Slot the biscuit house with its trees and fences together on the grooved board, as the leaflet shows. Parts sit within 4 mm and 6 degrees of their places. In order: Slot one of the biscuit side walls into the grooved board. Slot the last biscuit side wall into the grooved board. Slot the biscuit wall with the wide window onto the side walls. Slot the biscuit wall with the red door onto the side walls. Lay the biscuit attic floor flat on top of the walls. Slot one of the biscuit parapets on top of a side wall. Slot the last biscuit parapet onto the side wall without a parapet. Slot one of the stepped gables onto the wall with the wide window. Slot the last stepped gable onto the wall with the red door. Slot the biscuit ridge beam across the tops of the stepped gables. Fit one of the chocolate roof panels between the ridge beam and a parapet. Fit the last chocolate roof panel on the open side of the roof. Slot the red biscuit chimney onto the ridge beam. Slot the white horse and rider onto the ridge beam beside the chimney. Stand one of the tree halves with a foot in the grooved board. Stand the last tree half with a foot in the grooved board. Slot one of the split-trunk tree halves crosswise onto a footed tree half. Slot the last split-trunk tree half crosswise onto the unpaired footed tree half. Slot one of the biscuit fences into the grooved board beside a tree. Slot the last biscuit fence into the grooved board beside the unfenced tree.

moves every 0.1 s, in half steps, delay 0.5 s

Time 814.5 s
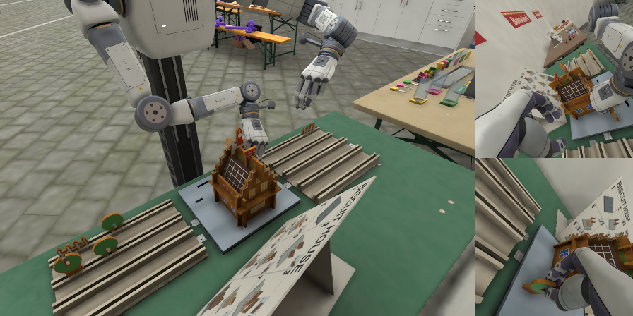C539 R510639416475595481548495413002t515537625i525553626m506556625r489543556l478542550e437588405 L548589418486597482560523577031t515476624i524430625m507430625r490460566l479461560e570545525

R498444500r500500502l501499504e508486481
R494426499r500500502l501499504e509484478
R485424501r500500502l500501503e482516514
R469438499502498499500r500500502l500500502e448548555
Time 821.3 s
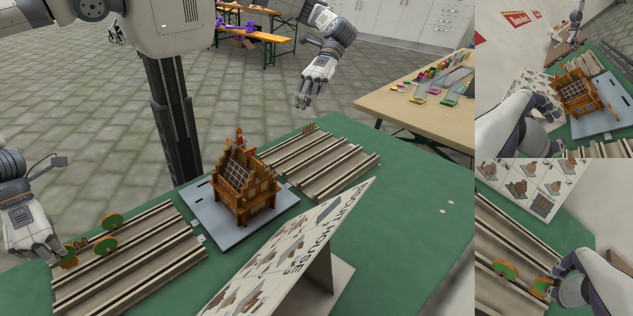C539 R394629325500600500560500420000t515540624i524555625m506555625r490541558l479540553e335527386 L548589418486597482560523577031t515476624i524430625m507430625r490460566l479461560e570545525

R578504595
R586506586500500500500
R595504576
R601504569
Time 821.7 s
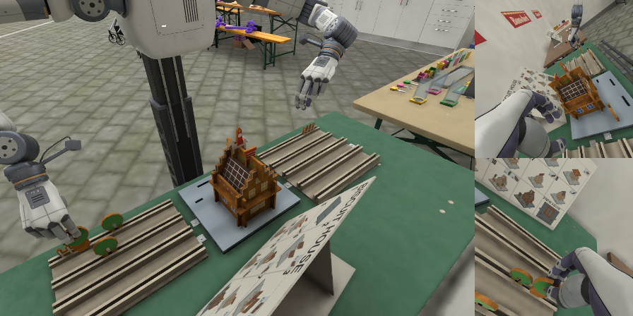C539 R399625333499600500561500420000t515540624i524555626m506555625r490542556l479541552e337516381 L548589418486597482560523577031t515476624i524430625m507430625r490460566l479461560e570545525

R604504566e526638531
R606506564498500500500e543638527
R607506562
R607504562
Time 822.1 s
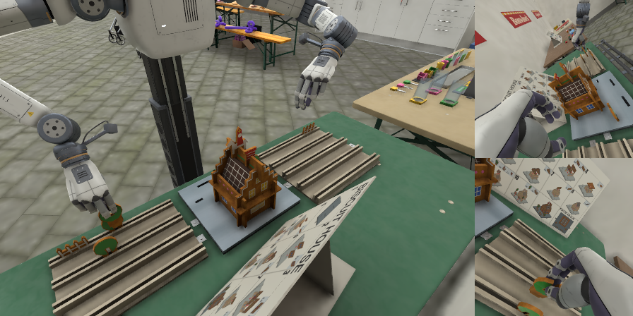C539 R416626353500600500560500420000t515540624i524555626m506555625r490543556l478542551e336526384 L548589418486597482560523577031t515476624i524430625m507430625r490460566l479461560e570545525

R607504562
R605506562
R597514558498500500500
R585522551e582572528
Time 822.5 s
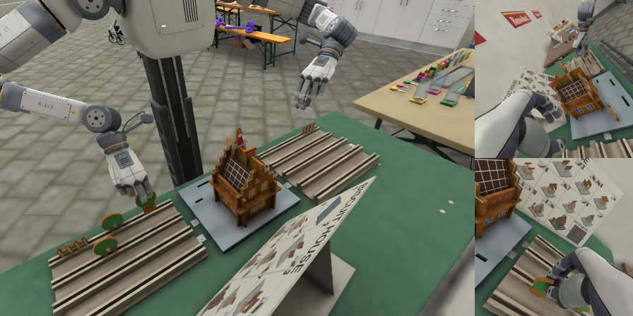C539 R433627364500600499560500420000t515540624i524555626m506555625r490543556l478542551e339551390 L548589418486597482560523577031t515476624i524430625m507430625r490460566l479461560e570545525

R554534533
R523536514
R503526503
hold
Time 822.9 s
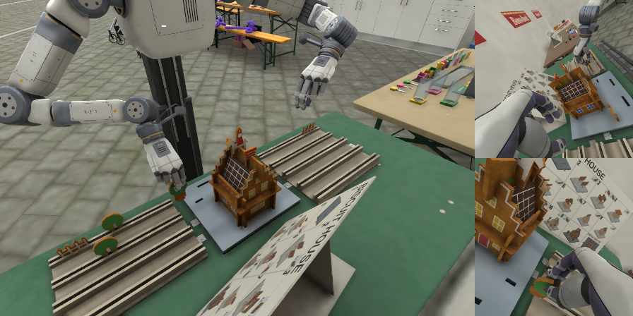C539 R453627375500600499560499420000t515540624i524555626m506555625r490543556l478542551e355575396 L548589418486597482560523577031t515476624i524430625m507430625r490460566l479461560e570545525

hold
hold
R500506502499500498500
R497514503497500497500
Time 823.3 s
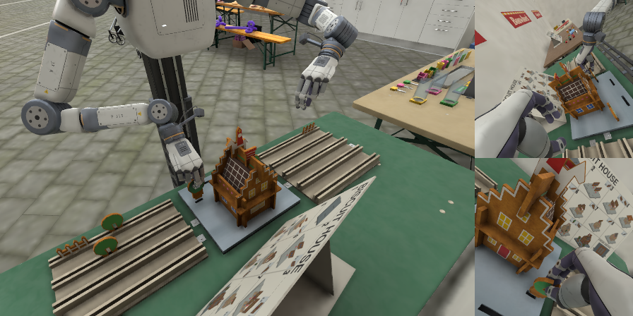C539 R465634382500600498560499420000t515540624i524555626m506555625r490543556l478542551e366585400 L548589418486597482560523577031t515476624i524430625m507430625r490460566l479461560e570545525

R497518503
R498516501
R500518500498500500500
R500520500
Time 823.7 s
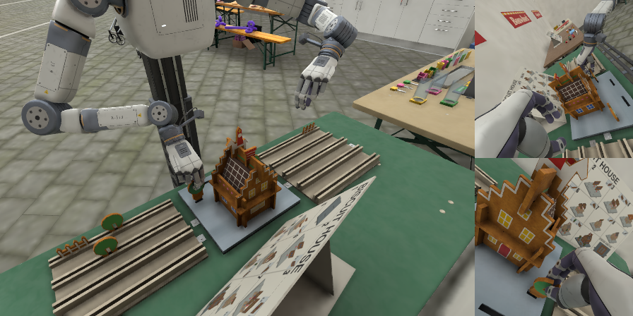C539 R465634382500600498560498420000t515540624i524555626m506555625r490543556l478542551e366585401 L548589418486597482560523577031t515476624i524430625m507430625r490460566l479461560e570545525

Rt501516493i498491496
R500506500
hold
hold
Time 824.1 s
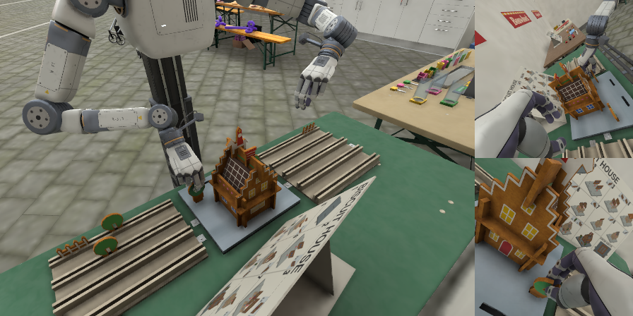C539 R465637383501600497560497420000t515540624i524555626m506555625r490543556l478542551e365585402 L548589418486597482560523577031t515476624i524430625m507430625r490460566l479461560e570545525

hold
R500500500t501509498i499496499m500496498
Rt500500501i500500501m500499500
Rt500498500i500502500m500502500
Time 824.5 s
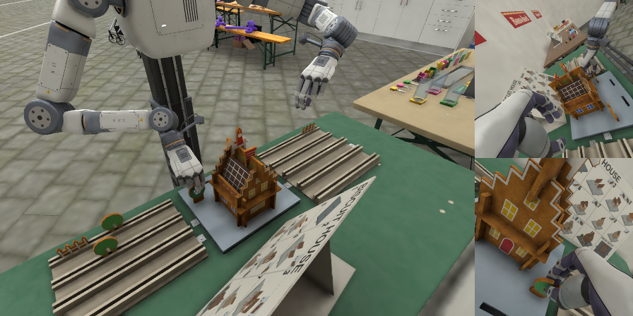C539 R465639383501600496560496420000t514540624i523554625m506555625r490543556l478542551e365586403 L548589419486597482560523577031t515476624i524430625m507430625r490460566l479461560e570545525

Rt500496499i500504499m500504500
Rt500490499i501511499m500511500r500499502l500499501
R500496500t500485499i500515500m500514500r500498506l501497503
R500478500t501489500i500510501m500510500r500499504l501498505
R498456500r500499503
R491438496497500503500r500499505l500500502
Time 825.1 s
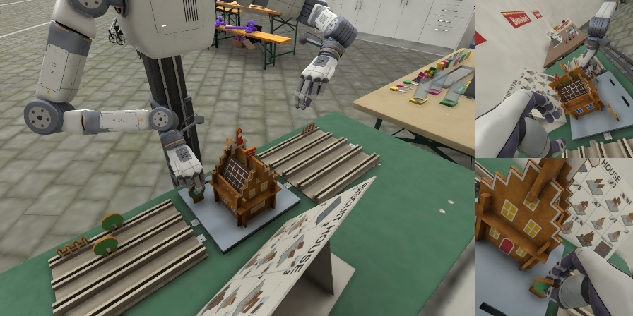C539 R465639383501600496560496420002t514538625i524555626m506555626r490543556l478542551e365586403 L548589418486597482560523577031t515476624i524430625m507430625r490460566l479461560e570545525

R480432491494502509500l500500503
R456450479487502520500r500501503e488480474
R433478472483502529500r500500502e477474474
R418500464478500534500r500500501l500500502
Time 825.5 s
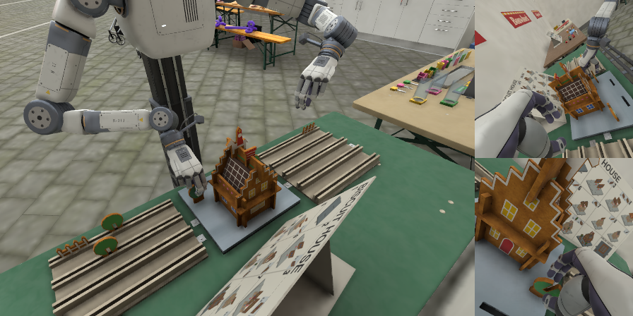C539 R464639383501600496560496420026t514526624i524568625m506568625r490541559l478540553e365586403 L548589418486597482560523577031t515476624i524430625m507430625r490460566l479461560e570545525

R416506464478500534500
R416508464475500535500
R416510464475502535500
R416510464477502536500l501500500
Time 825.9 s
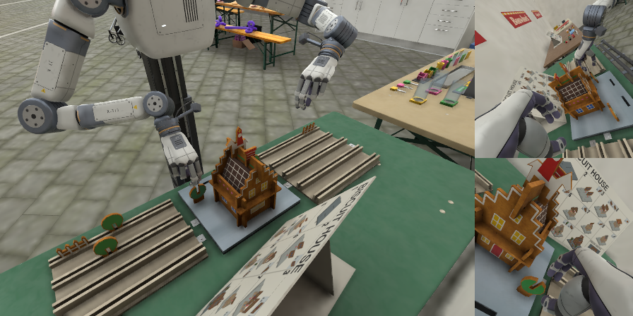C539 R462628381498600493560496420032t515523624i524570626m506570625r490540565l478539557e364583400 L548589418486597482560523577031t515476624i524430625m507430625r490460566l479461560e570545525

R414510463477502536500
R416510464477500536500e474470490
R416514464475500535500e476472490
R418520464476500533500
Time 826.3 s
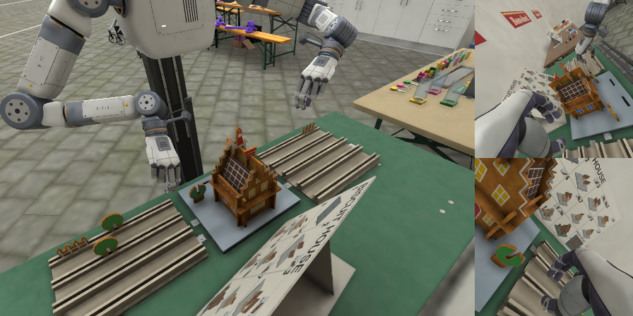C539 R444627373475594478560497420032t515523624i524570626m506570625r490540566l478539559e358578397 L548589418486597482560523577031t515476624i524430625m507430625r490460566l479461560e570545525

R425528468479500530500
R450534478487500522500
R474538490493500511500
R494528499
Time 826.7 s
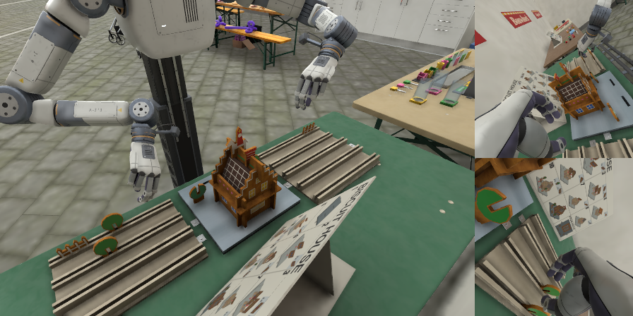C539 R427628366454581464560499420032t515523624i524570626m506570625r490540566l479539559e353573396 L548589418486597482560523577031t515476624i524430625m507430625r490460566l479461560e570545525

hold
R502502500
hold
hold
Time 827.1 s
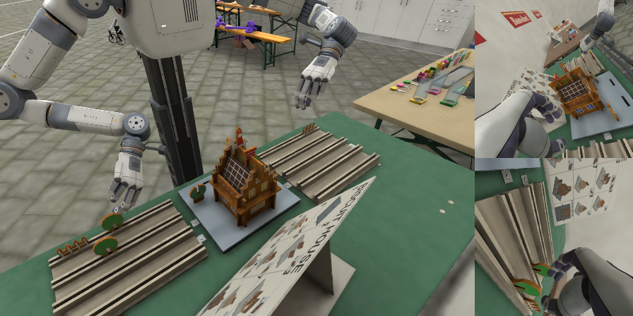C539 R413632360440565454560500420032t515523624i524570626m506570625r490540566l479539559e350570395 L548589418486597482560523577031t515476624i524430625m507430625r490460566l479461560e570545525

R508480502502500499500
R517460506506502493500
R543456516514502485500
R566466526524502477500
R585478532529502472500e529522492
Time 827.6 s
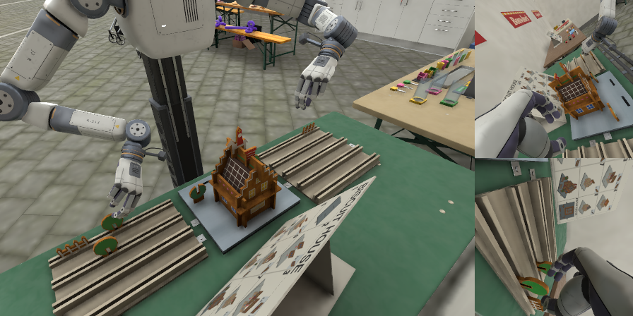C539 R412636359439564454560500420032t515523624i524570626m506570625r490540566l479539559e350571396 L548589418486597482560523577031t515476624i524430625m507430625r490460566l479461560e570545525

R589484531530502470500
R587488531530502470500
R587488531530502468500
R587490533530502468500
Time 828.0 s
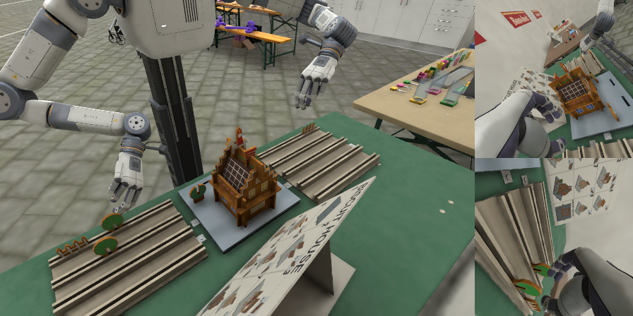C539 R415630361442569457560500420032t515523624i524570626m506570625r490540566l479539559e350570395 L548589418486597482560523577031t515476624i524430625m507430625r490460566l479461560e570545525

R587490533530502468500
R587490533530502468500e539526501
R585492532530502468500
R585498530530502468500
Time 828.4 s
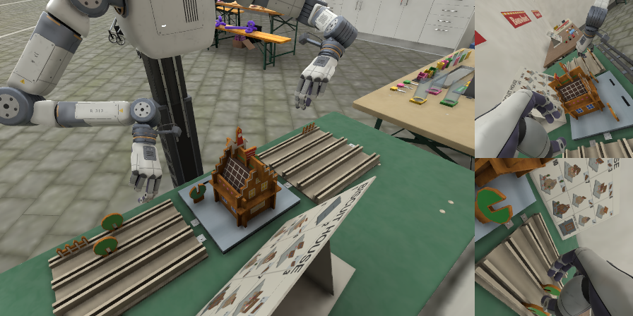C539 R432628367455585472559504419032t515523624i524570626m506570625r490540566l479539559e356575395 L548589418486597482560523577031t515476624i524430625m507430625r490460566l479461560e570545525

R579506529527500472500
R557520520519500480500
R528532513511500488500
R507528504
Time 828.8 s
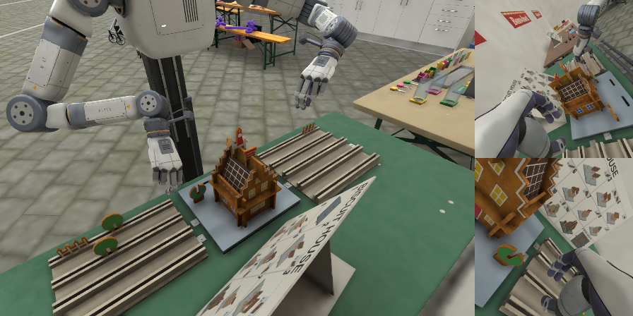C539 R447626373472595488559508420032t515523624i524570626m506570625r490540566l479539559e363581396 L548589418486597482560523577031t515476624i524430625m507430625r490460566l479461560e570545525

hold
R500502500
R500500500
hold
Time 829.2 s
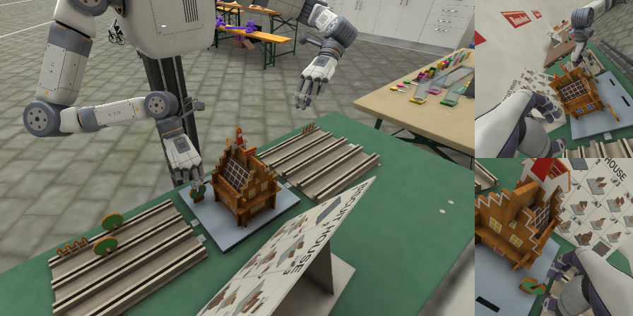C539 R463626380491599507561511421032t515523624i524570626m506570625r490540566l479539559e370585397 L548589418486597482560523577031t515476624i524430625m507430625r490460566l479461560e570545525

R500510500t500504501i500494500m500495500
R498526500
R498540500t500505500i500493500m500495500
R498542500t500506500i500493500m500495500
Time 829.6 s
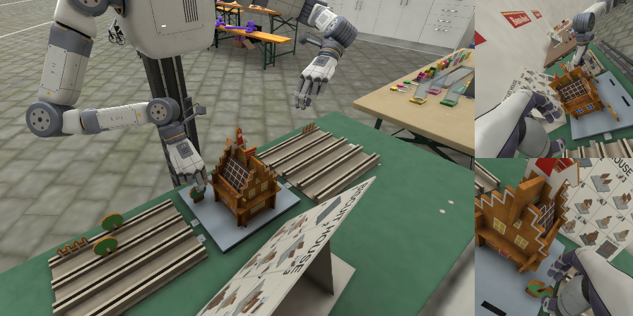C539 R466631381494599510561511421032t515523624i524570626m506570625r490540566l479539559e370586398 L548589418486597482560523577031t515476624i524430625m507430625r490460566l479461560e570545525

R500532500502502500500t500506500i500493500m500495500
R500518500t500505500i500493500m500495500
Rt500506500i500493500m500495500
R500502500t500506500i500493500m500495500
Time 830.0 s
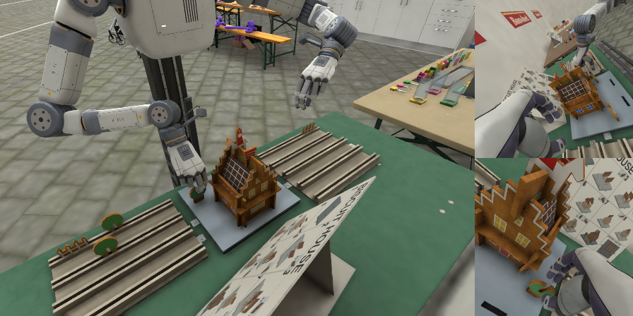C539 R466632381494599510561511421025t515526625i524565626m506566625r490540566l479539559e370586399 L548589418486597482560523577031t515476624i524430625m507430625r490460566l479461560e570545525

Rt500506500m500494500
Rt500501499m500494500
Rt500504499i499496499m500499500
Rt500511497i498493498m500498498r500500499l500500499
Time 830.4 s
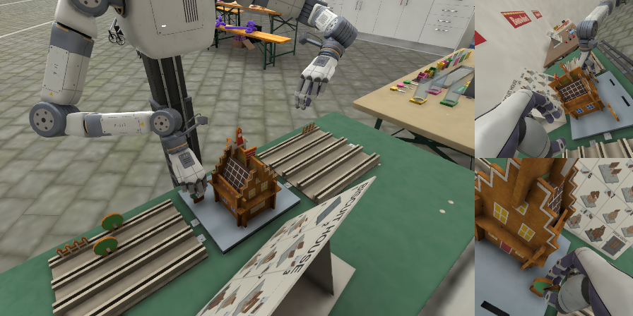C539 R466639381494599511560512421010t515533625i524556626m506560626r490540566l479539559e370587401 L548589418486597482560523577031t515476624i524430625m507430625r490460566l479461560e570545525

Rt501518494i498491497m500496497r500500497l500500497
Rt502521492i497489496m499493496
Rr500500497l501500497
Rr500500497
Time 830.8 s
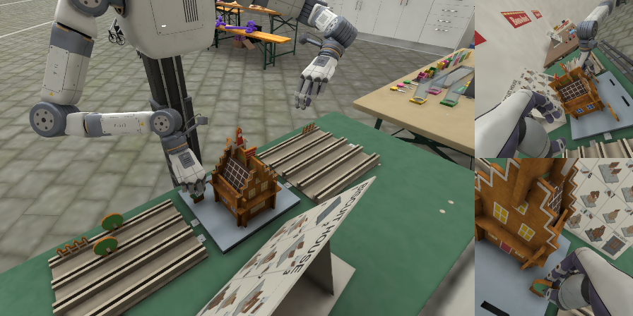C539 R466639381494599511560512421003t515535625i524552626m506553626r490540566l479539559e370587401 L548589418486597482560523577031t515476624i524430625m507430625r490460566l479461560e570545525

Rl501501498
Rr500500497l500500498
hold
R498500500498500500500m500494497r500501497l500500498
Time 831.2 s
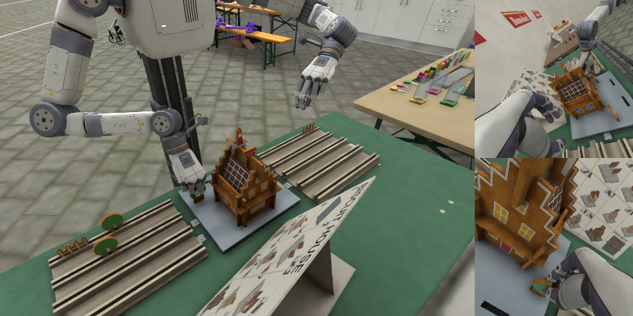C539 R466639381494599511560512421000t516538625i525552626m506553625r490540563l479539557e370587401 L548589418486597482560523577031t515476624i524430625m507430625r490460566l479461560e570545525

R497500503495502497500
R494500507491506496500
R494500509489508495500t501518493i496489495r499501499l500501499
R494500509489508495500
hold
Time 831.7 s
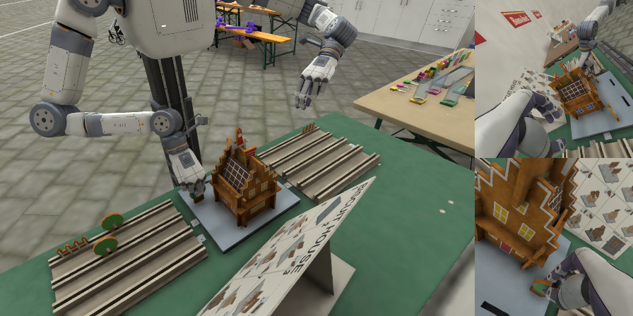C539 R466639381494599511560512421000t515538625i525552626m505553625r490540560l479540554e370587401 L548589418486597482560523577031t515476624i524430625m507430625r490460566l479461560e570545525

R500500502497502497500t503518493i498489496r500501499l500501499
R500500500
hold
hold
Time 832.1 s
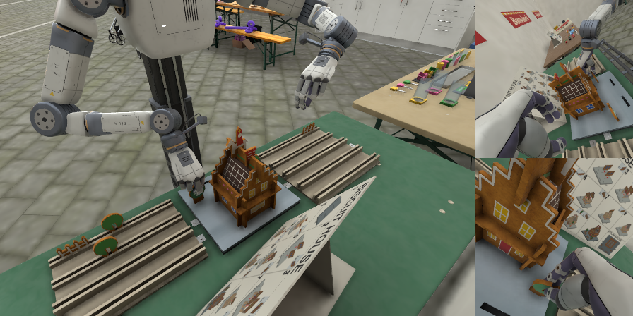C539 R465639381496600507558508419000t515538625i524551626m506553625r490541558l479540552e369588404 L548589418486597482560523577031t515476624i524430625m507430625r490460566l479461560e570545525

R502500500500504502500
R502500499501510504500
hold
hold
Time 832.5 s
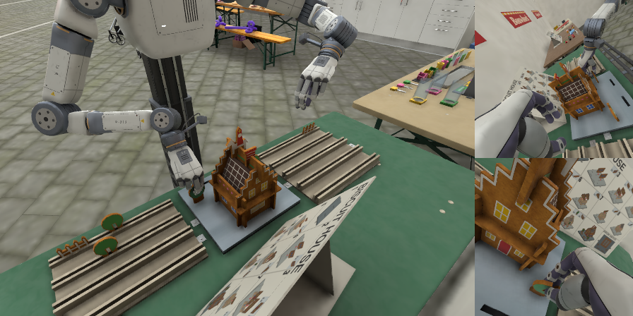C539 R465639382499600503556503417000t515538624i524552626m506554625r490542557l478541551e368588406 L548589418486597482560523577031t515476624i524430625m507430625r490460566l479461560e570545525

hold
hold
Rt502514495i497492497m500495497r500501500
Rt501505499i499497499m500498499
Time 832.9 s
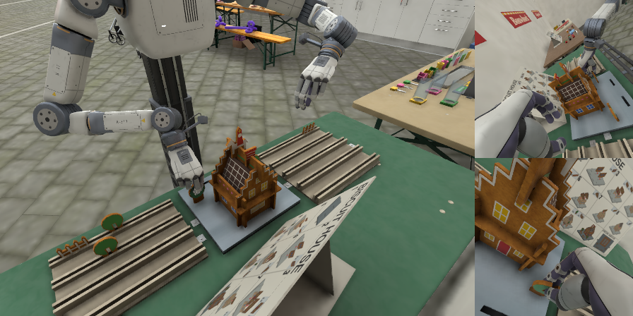C539 R465639382498600503554503416000t515538624i525551626m506554625r490542556l478542551e369589406 L548589418486597482560523577031t515476624i524430625m507430625r490460566l479461560e570545525

Rt500499500i500501500m500501500r500499500
Rt500497500i500504501m500503500r500499500
Rt500496499i500505500m500505500
Rt500484499i501520498m500516500r500500503l500499504
Rt500488500i500517499m500513500r500499504l500499503
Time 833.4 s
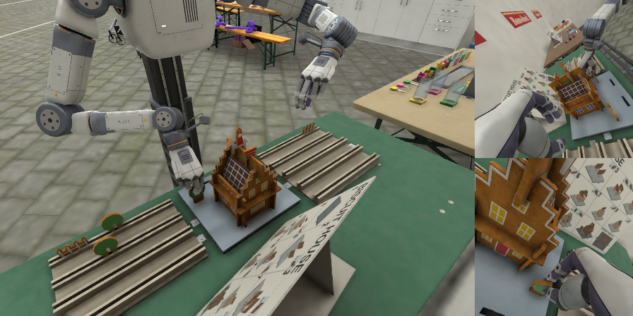C539 R465639382497600503552504415000t515537625i525551626m506554625r490542556l478542551e369590406 L548589418486597482560523577031t515476624i524430625m507430625r490460566l479461560e570545525

Rt500493500i499512499r500499507l501498506
Ri498503500l500499503
Ri499500500r500500504l500500503
Rr500500502l500500502
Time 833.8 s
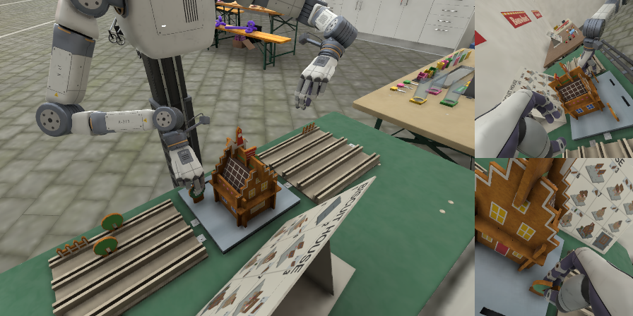C539 R465639382497600503552504415006t515534625i525554627m506557625r490542556l478542551e370590406 L548589418486597482560523577031t515476624i524430625m507430625r490460566l479461560e570545525

Rr500500502
hold
Rl501500501
R500496500e499496494
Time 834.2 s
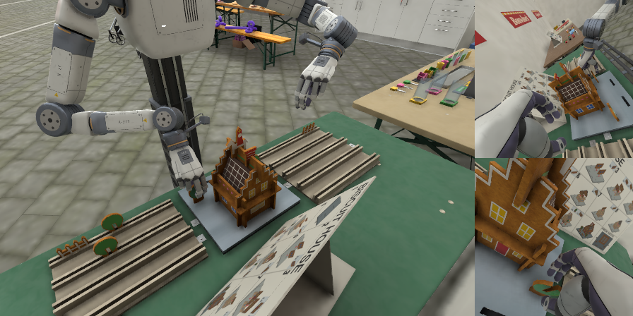C539 R465639382497600503552504415032t515523624i525571625m506570625r490541562l478540556e370590406 L548589418486597482560523577031t515476624i524430625m507430625r490460566l479461560e570545525

R500480500e498494489
R498458500e499494485
R491438496497500503500e498492483
R476432490491498510500e495488478
R453454481485496519500e483480475
R431480471481496528500e473474477
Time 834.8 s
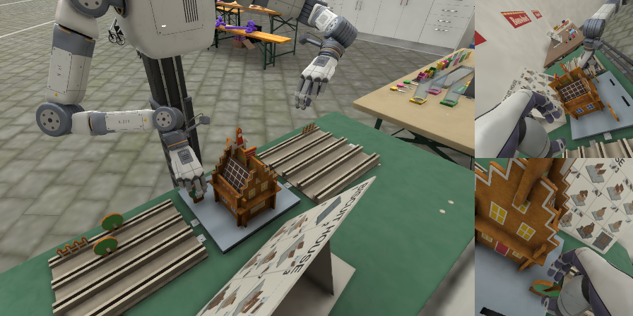C539 R465639382497600503552504415032t515523624i524570625m506570625r490541566l479539559e369589406 L548589418486597482560523577031t515476624i524430625m507430625r490460566l479461560e570545525

R418500466478496534500
R416506466476496533500
R418510466476494533500
R418510466475494535500
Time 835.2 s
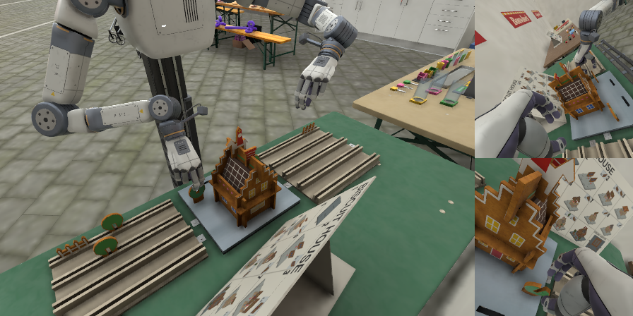C539 R464631381496600502552504415032t515523624i524570625m506570625r490541566l479539559e369588403 L548589418486597482560523577031t515476624i524430625m507430625r490460566l479461560e570545525

R416510466475494535500
R416508466475494535500e466466486
R414510465477496536500e466464486
R416512464478496534500e470466489
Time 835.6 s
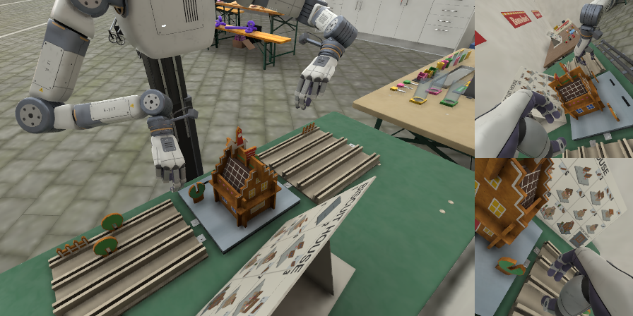C539 R448627375476596487554502416032t515523624i524570625m506570625r490541566l479539559e363583399 L548589418486597482560523577031t515476624i524430625m507430625r490460566l479461560e570545525

R420518467478496532500e472472496
R427526470479494530500e478480499
R449534480485496521500e489494504
R474538490491498510500e501504506
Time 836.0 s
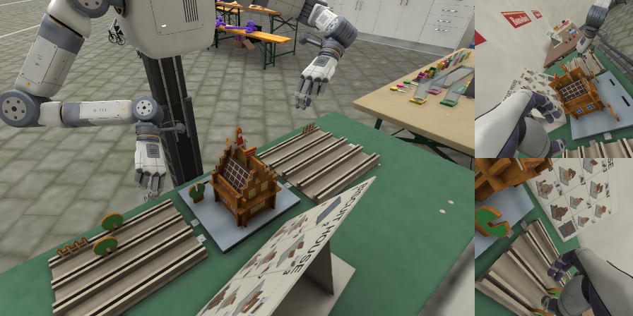C539 R431628368456585471557501418032t515523624i524570625m506570625r490541566l479539559e356576397 L548589418486597482560523577031t515476624i524430625m507430625r490460566l479461560e570545525

R493528496
R500514500
hold
hold
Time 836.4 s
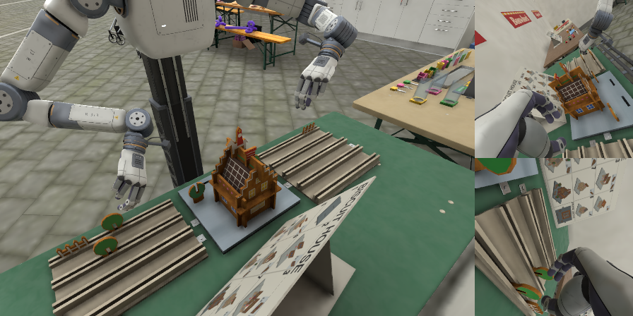C539 R415631361441569458559502419032t515523624i524570625m506570625r490541566l479539559e350571396 L548589418486597482560523577031t515476624i524430625m507430625r490460566l479461560e570545525

hold
R500516500t500505500i500495500m500496500
R500534500
R500544502t500505500i500495500m500496500
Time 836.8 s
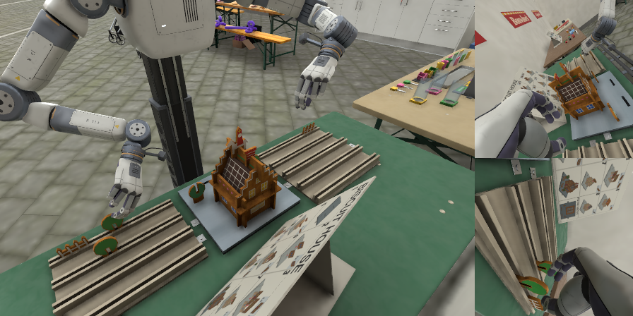C539 R412636359438564455560501420032t515523624i524570625m506570625r490541566l479539559e350571397 L548589418486597482560523577031t515476624i524430625m507430625r490460566l479461560e570545525

R502538500502500500500t500504500i500495500m500496500
R500524500t500504500i500495500m500496500
R500512500t500504500i500495500m500496500
R500504500t500504500i499495500m500496500
Rt500504500i499495500m500496500
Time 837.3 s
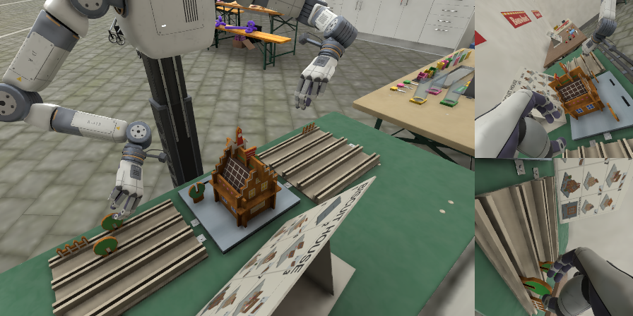C539 R412637359438564455560502420027t515526624i524568625m506568625r490541566l479539559e351573398 L548589418486597482560523577031t515476624i524430625m507430625r490460566l479461560e570545525

Rt500504500i500495500m500496500
Rt500504500i500495500m500495500
R500500500t500504500i500494500m500495500
Rt500499500i500500499m500495500
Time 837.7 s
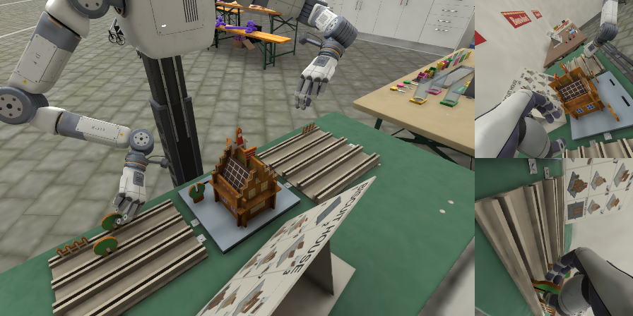C539 R412644359438564456560502420015t515531624i524561625m506562625r490541566l479539559e352575399 L548589418486597482560523577031t515476624i524430625m507430625r490460566l479461560e570545525

Rm500497500
Rt501509497i499494498m500498499r500500499
R500498500t501517495i498491498m500497498r500500497l500500498
R500492500t502521493i497489497m500494496
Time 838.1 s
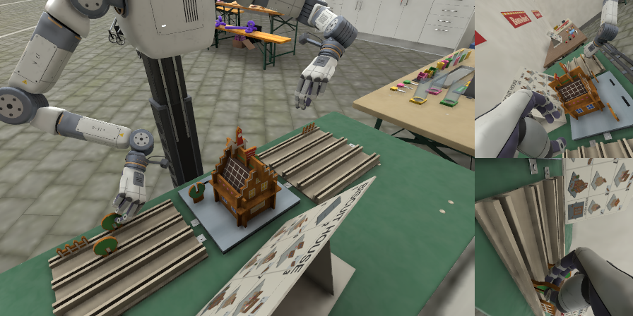C539 R412644359438565456560502420006t515535625i524556626m506557625r490541566l479539559e352575399 L548589418486597482560523577031t515476624i524430625m507430625r490460566l479461560e570545525

R500476500t502519493i497489496m499493496r500500497l501500497
R500456502t502517494r500500497
R505438505500498500500i498488495r500500497l501500498
R515430514500492500500r500500497l500500498
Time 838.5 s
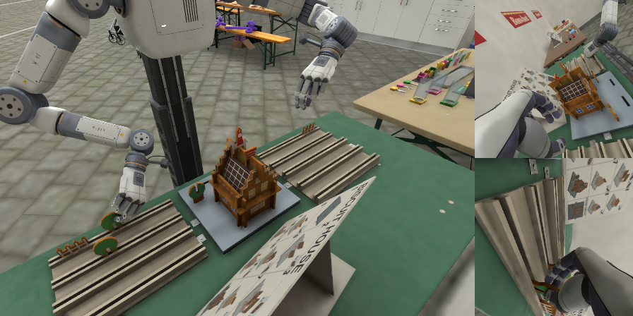C539 R412644359438565456560502420005t515534625i524555625m506553626r490541566l479539559e352575399 L548589418486597482560523577031t515476624i524430625m507430625r490460566l479461560e570545525

R539440536500480500500
R559458555498468500500i497491496r500501497l500500498e507506497
R574474569498460500500e516518504
R578482572498456500500i497490496l500501498e519522507
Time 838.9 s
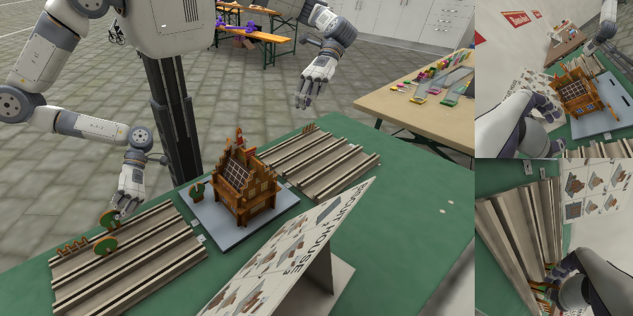C539 R412641359438565456560502420002t515537624i524554626m506554625r490541562l479540557e351573398 L548589418486597482560523577031t515476624i524430625m507430625r490460566l479461560e570545525

R580486572500456500500r499501498e520524511
R578488572500456500500e522526509
R578486572500458498500e525526508
R576486571500458498500r500502499l500501499
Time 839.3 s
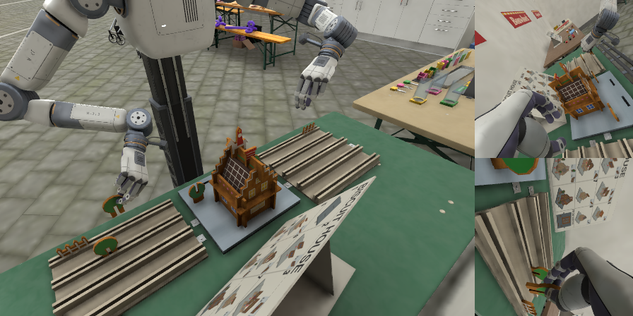C539 R418629365444565449568502427001t514537624i525553626m506555625r490541559l479540554e350571397 L548589418486597482560523577031t515476624i524430625m507430625r490460566l479461560e570545525

R576486569500458498500
R576486569500456500500
R576486569498456500500
R576486569500458498500e537522499
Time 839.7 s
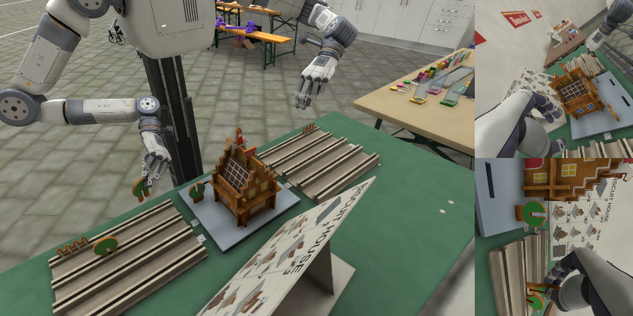C539 R432626376458564436584502446001t514537624i525553626m506555625r490542557l479541552e354576399 L548589418486597482560523577031t515476624i524430625m507430625r490460566l479461560e570545525

R577486565500458498500
R580486562500458498500
R585488559500456498500
R586486553500456498500
